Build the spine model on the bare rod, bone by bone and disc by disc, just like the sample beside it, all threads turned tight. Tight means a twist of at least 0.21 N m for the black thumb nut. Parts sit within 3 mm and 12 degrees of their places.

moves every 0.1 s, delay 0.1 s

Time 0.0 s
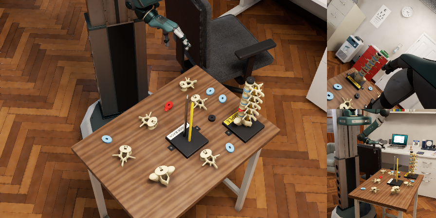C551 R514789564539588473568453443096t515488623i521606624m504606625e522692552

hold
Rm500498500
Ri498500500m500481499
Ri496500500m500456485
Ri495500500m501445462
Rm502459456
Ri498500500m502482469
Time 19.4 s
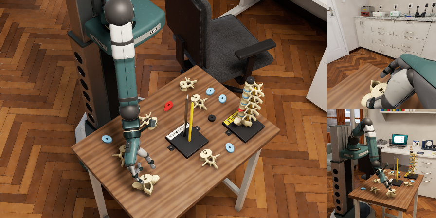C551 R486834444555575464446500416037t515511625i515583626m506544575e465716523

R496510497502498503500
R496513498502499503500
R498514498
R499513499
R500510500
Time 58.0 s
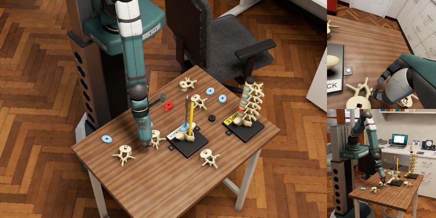C551 R488840487524596515487518402008t515530624i515563625m506543574e469702534

R498502513485529476500
R498503512487525476500
R499502509490518480500
R500502506493511486500
R500501502496505493500
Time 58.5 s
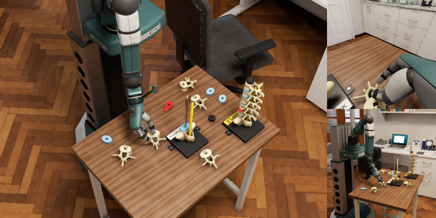C551 R488840491557580479453510413008t515530624i515563625m506543574e470709528

hold
hold
hold
R500500499503496505500
R500499497506492510500
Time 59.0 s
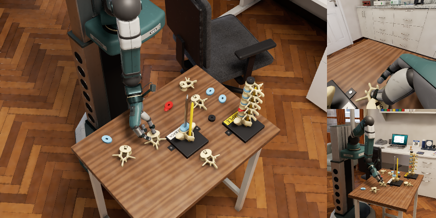C551 R489841492560576474450510414008t515530624i515563625m506543574e471712526

R500497494511485517500
R500497492515478523500
R499497491519473525500
R499497491521469524500
R500498492521467521500
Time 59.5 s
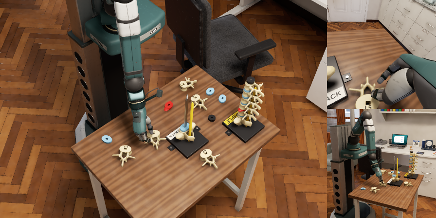C551 R487840490531594512478520404008t515530624i515563625m506543574e469702534

R500499493522465518500
R500500494522465515500
R500500494521467511500
R500501497517474507500
R500501499511482504500
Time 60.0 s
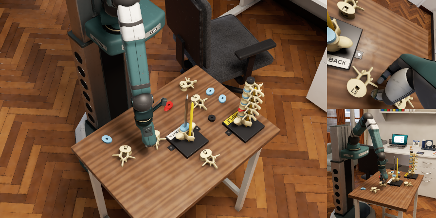C551 R486839487484584551525554419008t515530624i515563625m506543574e471706531

R500501500506491502500
R500500500
hold
hold
R500505500
R499511500
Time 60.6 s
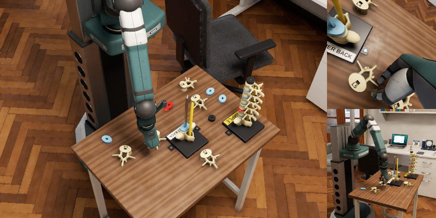C551 R485839487475580555532560427008t515530624i515563625m506543574e472709529

R499516500
R500517500
R500514500
R500509500499500500500
R500504500
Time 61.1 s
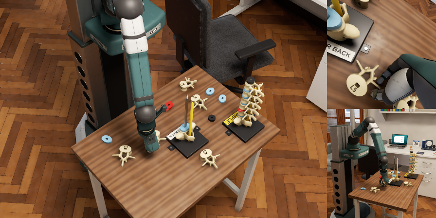C551 R485847487476579556532561427008t515530624i515563625m506543574e473714525

hold
hold
R500500500
Rt500505500i500495500
hold
Rt500505500i501495500
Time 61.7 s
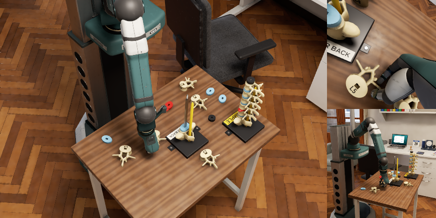C551 R485848487476580555532560427005t515532624i515561626m506543574e473715525

Rt500504500i501495500
Rt500504500i501495500
Rt500504500i500495500
Rt500504500i501495500
Rt500502499i500497499
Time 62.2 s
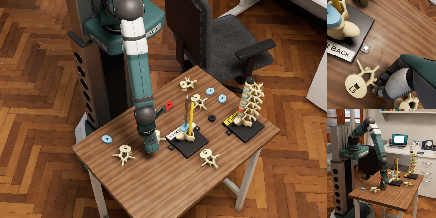C551 R485848487476580555532560427000t515537625i516555626m506543574e473715525

Rt500506498i501493497m500500497
Ri501494497
R500500499t501512497i501494498m500500497
R498500496500498500500t501511497m500500497
R497500491500495500500m500500497
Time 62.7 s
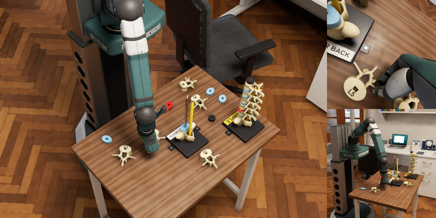C551 R485848487476580555533560427000t515537625i517550625m506543571e473715525

R495500484500491500500m500500497
R494500480500488500500
R494500482500489500500t500507499i500499500m500500497
R496500488500492500500t501506499m500501500
R498500494t501506499i500499500m500500502
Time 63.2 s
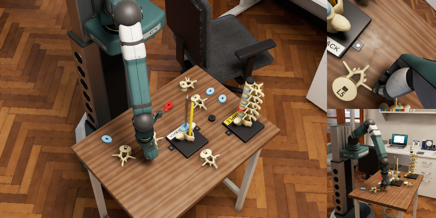C551 R482848479467580550544560433000t514539625i517549625m506544566e472718522

Rm500500504
Rt502509498i501495498
Ri501493498m500500499
Rt501509497m500500497
Rt501506498i501495498
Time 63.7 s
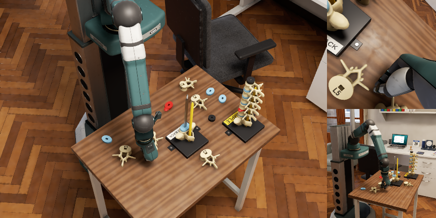C551 R482848478466580549546560434000t514541625i517552626m506544569e471719522

Rt501504499i501496499m499500500
Rt501504498m500500501
hold
Rt501502499i500498499m500500502
Rt501495499i499505500m500500504
Rt501489500i498513501m500500505
Rt501490499i499514500m500500504
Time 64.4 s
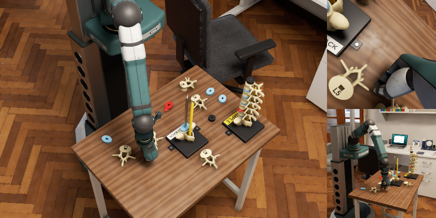C551 R482848478466580549546560434000t514539624i517551625m506544570e471719522

Ri499512500
Rt500497500m500500501
Ri499503499
hold
hold
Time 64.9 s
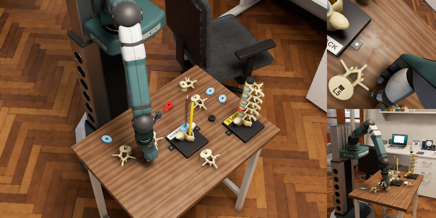C551 R482848478466580549546560434010t515529624i515564625m506544574e471719522

hold
R500495500
R500490500
R500486500498504499500t500501500
R500484501494511498500
R501486502490521496500
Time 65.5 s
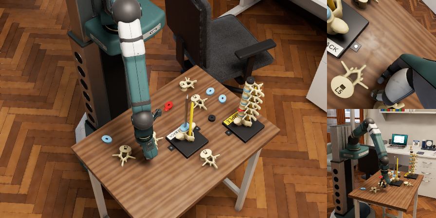C551 R482844478468581549543558431009t515530624i515564625m506544574e471716523

R501490504486529494500
R502494505484534491500
R501496506483536488500
R500497508482535485500
R499499511482534483500
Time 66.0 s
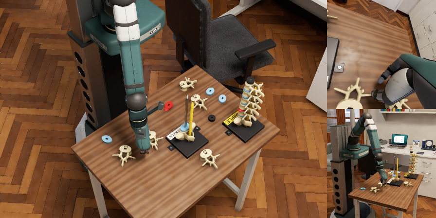C551 R484840479507595532502532405009t515530624i515564625m506544574e468705531

R498501516482533480500
R496503519482531478500
R495503520483528477500
R496503519484524477500
R497503515488518481500
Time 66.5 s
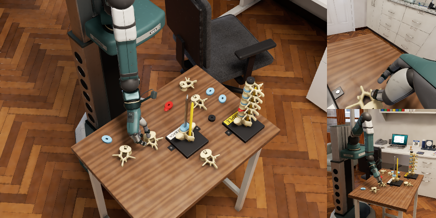C551 R484840487549586486456511411009t515530624i515564625m506544574e467705531

R498502509492511487500
R500501504496505493500
R500501501
hold
hold
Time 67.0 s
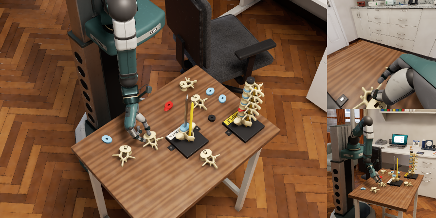C551 R484840490559575470445510417009t515530624i515564625m506544574e468712525

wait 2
R502500507t500487500i500513500
R504501513499499499500t500482500i500518500
R505501516499499498500i500516500
R505501515499499498500i500508500
R503500510
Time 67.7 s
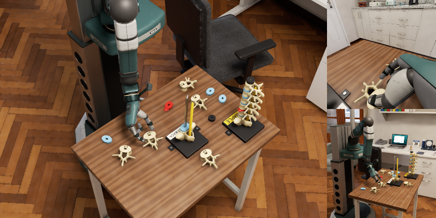C551 R485841494560574470446510417032t515515624i515580625m506544574e469713525

Ri500499500
Ri500499500
R501500500
hold
hold
R500506500499501499500
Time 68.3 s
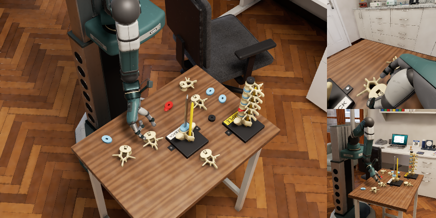C551 R486841497561573470446510416036t515512624i515582625m506544574e470714525

R500512501498502498500
R500517501499502497500
R500518500499501498500
R500514500
R500509500
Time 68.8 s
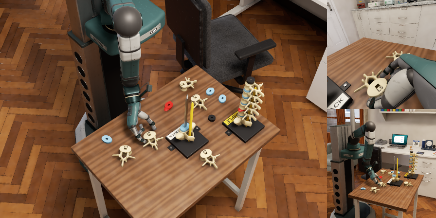C551 R486848497563571467445510417036t515512624i515582625m506544574e471723520

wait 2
R499500500
hold
Rt500505500i500495500
hold
Rt500505500i500495500
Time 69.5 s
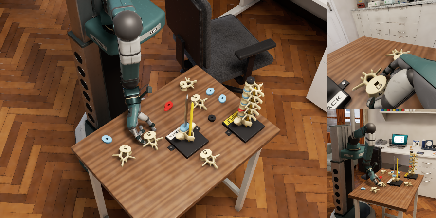C551 R486849497563570467445510417034t515513624i515581625m506544574e472726518

Rt500504500i500495500
Rt500504500i500495500
Rt500502500i500497500
Rt501509499i501490498m500500498
Rt502517497i502483496m500500497
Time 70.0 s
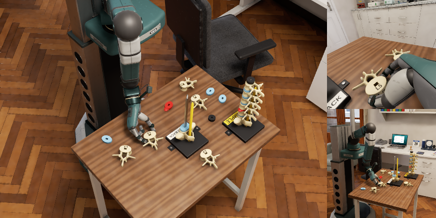C551 R486849497563570467445510417027t515517624i515575626m506544574e472726518

Rt501520496i502481495m500500497
Rt501521496i502481496m500500497
Rm500500497
Rm500500497
Rm500500497
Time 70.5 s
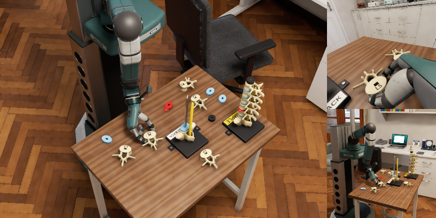C551 R486849497563570467445510417024t515519624i515573625m506544569e472726518

R500499500
R500496500m500500497
R500490499501501499500
R501478497504504496500m500500497
R503466494508507492500
R507456490510509490500
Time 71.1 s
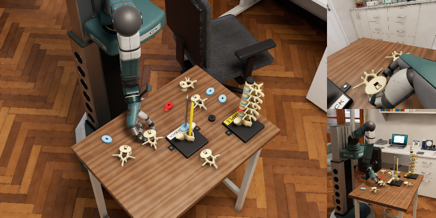C551 R486844496564570467443514419024t515519624i515573625m506544565e471720521

R512449488511509489500m500501499
R517446488508506492500
R522446488505501495500
R525447487502498497500
R526447487501498497500
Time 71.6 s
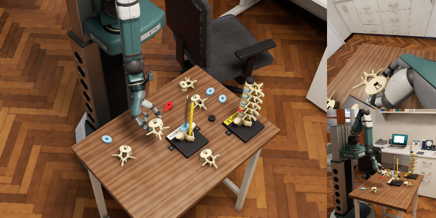C551 R494818490570564470438535429025t515519624i515573625m506545563e468691547

R527447488501497497500
R528447489501497498500
R528450494499494500500
R528454500497491502500
R529464513491484506500
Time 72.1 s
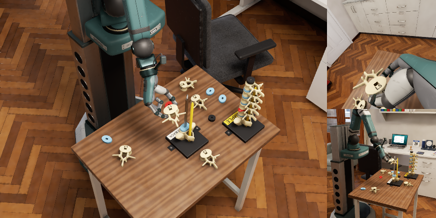C551 R507790485574562475444537426025t515519624i515573625m506545563e464679571

R530475525486477510500
R525487528486478511500
R519496523488482509500
R511502514493489505500
R506504506
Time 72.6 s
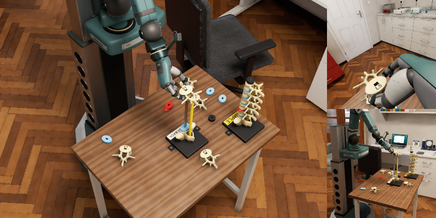C551 R520779495570570486468513406025t515519624i515573625m506545563e461677583

hold
hold
hold
R499501500499500499500
R499503500498500499500
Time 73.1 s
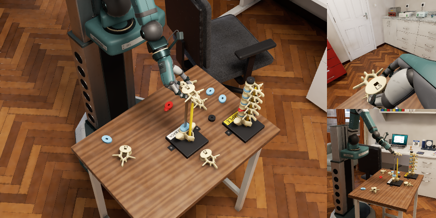C551 R521780497570570487472511405025t515519624i515573625m506545563e461677583

R499505500
R499505500
R499504500
R500503500
hold
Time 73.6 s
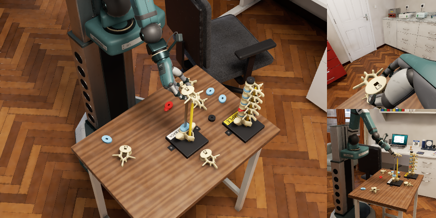C551 R521782497570570486472509405025t515519624i515573625m506545563e462677581

hold
Rt500520495
R499500500499500500500
hold
R500500500
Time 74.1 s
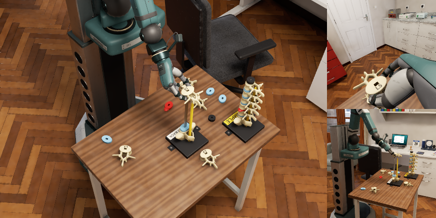C551 R521782497570569485472508404025t514519624i515574625m506545563e462677581

hold
hold
R500502500
R500505500
R500509500
R500512500
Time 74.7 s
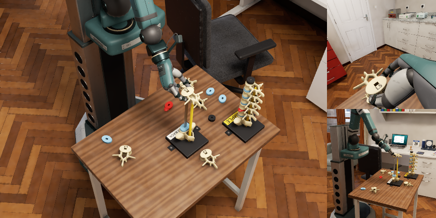C551 R521784497570569485472509404025t514519624i515574625m506545563e463677580

R500515500
R500519500
R500526500
R500532500
R500536500
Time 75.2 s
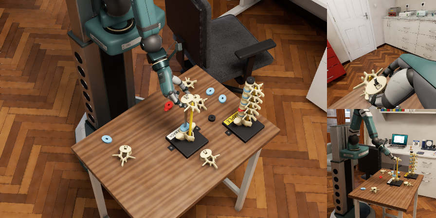C551 R521795497571569485472508404025t514519624i515574625m506545563e468680571

R499537500
R499538500
R499538500
R500538500
R500537500
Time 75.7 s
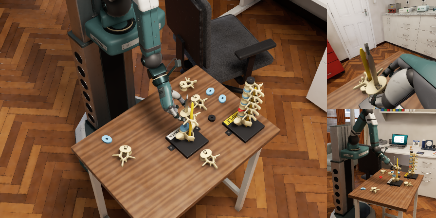C551 R521815497570569485472508404025t514519624i515574625m506545563e479691552

R499532500
R499526500
R499517500
R500509500
hold
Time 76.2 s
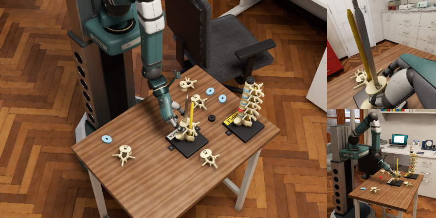C551 R521829497571569485472508404025t514519624i515574625m506545563e486704539

hold
hold
Rt501514497i502485497
Rt500505499i501495499
Rt500499500i500501500
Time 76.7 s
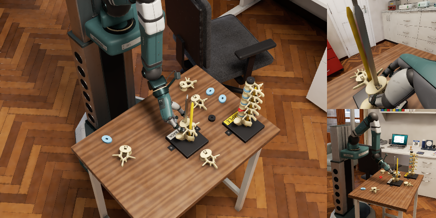C551 R521829497571569485472508404025t514519624i515574625m506545563e486704539

Rt500497500i500503500
Rt500495500i500505500
Rt500493500i500507500m500499505
Rt501495500i500505500m500498507
Rt501498500m500499509
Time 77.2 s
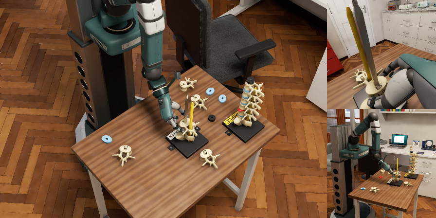C551 R521829497571569485472508404035t514513624i515581625m506544565e486704539

Rm500500506
Rm500501504
hold
hold
R499497500m500500501
R497494500500501500500
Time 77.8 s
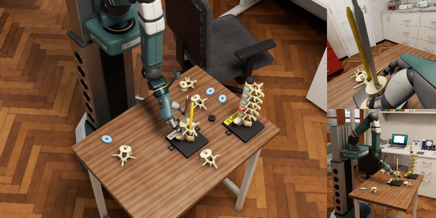C551 R521829497571569485472508404036t515512624i515582625m506544573e486704539

R492490500500502500500
R486486499500503500500
R480486500500505500500
R477488500500506500500
R481492500500505500500
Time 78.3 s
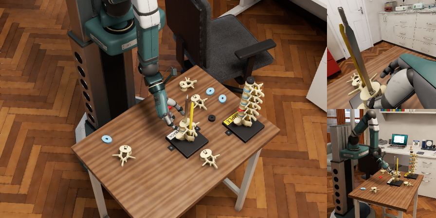C551 R515823497570569482468509406036t515512624i515582625m506544574e481699542

R486495499500503500500
R492498499500502500500
hold
hold
R500500500
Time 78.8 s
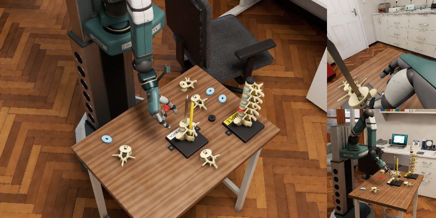C551 R509821496569569479462509408036t515512624i515582625m506544574e478697543

R500499500
R500496500e500496500
R500489500e500489500
R500482500e500482500
R500476500e499477502
R500473500e498474505
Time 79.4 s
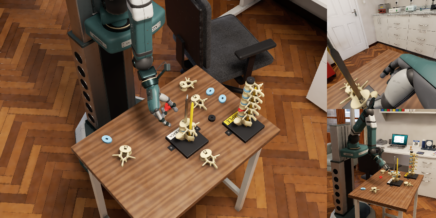C551 R509816496569569479462509408036t515512624i515582625m506544574e477692543

R500476500e499476503
R500479500e500479500
R500479500e500479500
R500479500e500479499
R500479500e500479500
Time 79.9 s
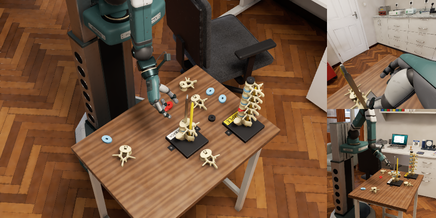C551 R509804496569569479462509408036t515512624i515582625m506544574e477680545

R500480500e500480500
R500481500e501481499
R500483500e502483496
R500487500e503487493
hold
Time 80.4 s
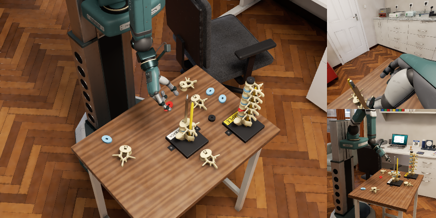C551 R509793496569569479462509408036t515512624i515582625m506544574e477669544

hold
hold
hold
hold
R499506504501500501500t500501500i500499500
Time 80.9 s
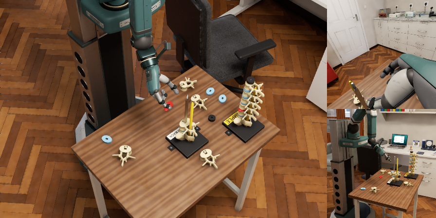C551 R509792496569569479462509408036t515512624i515582625m506544574e478668543

R498515509501499501500t500506500i500494500m500500499
R498527515502498502500t500501500i500499500m499500500
R497537521503497504500m500500501
R496543527502494506500m500500501
R496545531499490509500
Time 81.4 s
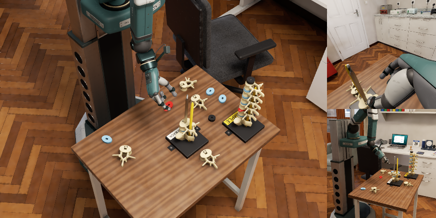C551 R507803502567572483465510407033t515514624i515580625m506544574e482676536

R497545533496485513500
R498544534494482515500
R499543537494481514500
R499541539496483512500
R501536538499487508500
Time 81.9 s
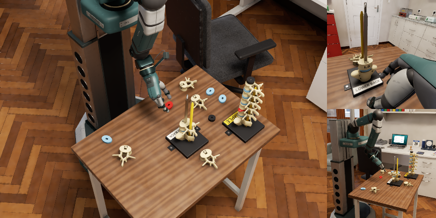C551 R505827520553585493490498401034t515513624i515581625m506544575e493703524

R502532536502490504500
R502524528503493502500
R502515518503496501500
R501507509
hold
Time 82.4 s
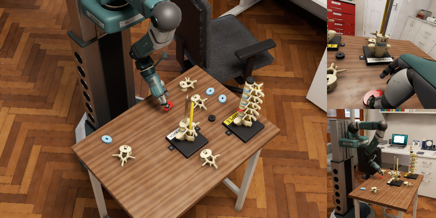C551 R505842537546589503507499400034t515513624i515581625m506544575e503722525

hold
hold
R500505501
R500510501500501499500
R500516500
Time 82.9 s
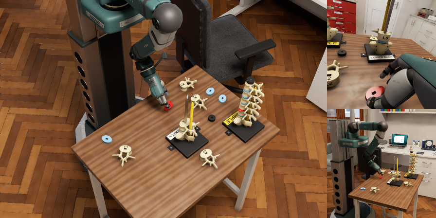C551 R505844538546589503507500400034t515513624i515581625m506544575e504724525

R500518500500501499500
R500514500
R500508500
R500504500
hold
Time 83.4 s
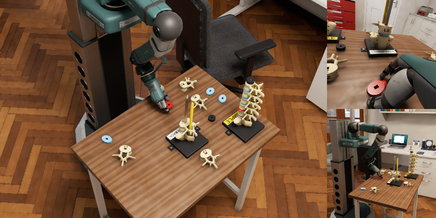C551 R505851538547588503506500400034t515513624i515581625m506544575e504732525

hold
Rt500505500i500495500
hold
Rt500505500
Rt499504500i500495500
Ri500495500
Rt499503500i500495500
